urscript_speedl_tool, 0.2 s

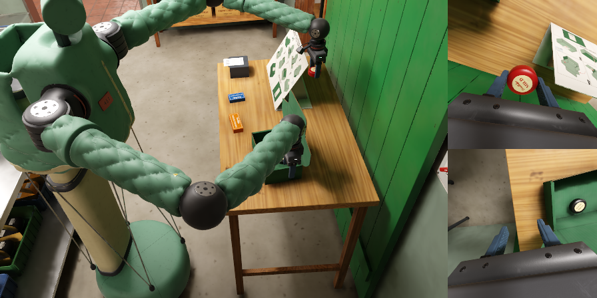R 169 1071 960, 0 100 0, -17 0 99, 60. L 343 990 1471, 1 100 0, -17 0 99, 57. Base. Camera 1263, -5 70 71, 100 7 0

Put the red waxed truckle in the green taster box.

speedl(in_tool([0.000, 0.000, 0.000, 0.00, 0.00, 0.00]), a=5) # right
rq_move(116) # right
speedl(in_tool([0.257, 0.128, -0.041, 0.00, 0.00, 0.00]), a=5) # left
rq_move(128) # left
set_base([0.000, 0.000, 0.00])
